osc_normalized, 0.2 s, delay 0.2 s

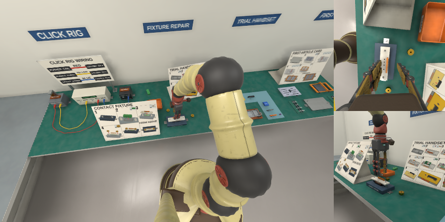R 509 204 96, 0 1 -100, 92 40 0, 50. Base. Camera 43 204 939, 49 7 -87, 15 -99 0

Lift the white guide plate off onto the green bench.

[0.000, -0.003, -0.079, 0.001, 0.003, -0.033, 0.21, 0.000, 0.000, 0.000]
